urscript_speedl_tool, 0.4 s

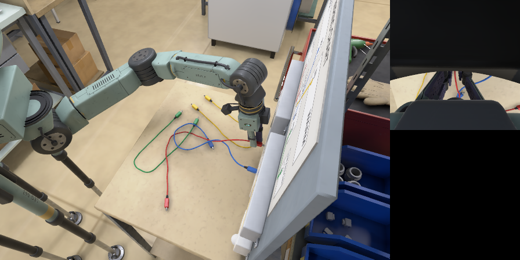R 156 638 422, 19 98 -7, -37 0 -93, 11. Base. Camera 716, -4 81 59, 100 4 0

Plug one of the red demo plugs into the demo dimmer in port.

speedl(in_tool([0.025, 0.000, 0.007, 0.00, 0.04, 0.00]), a=5)
rq_move(254)
set_base([0.000, 0.000, 0.000])
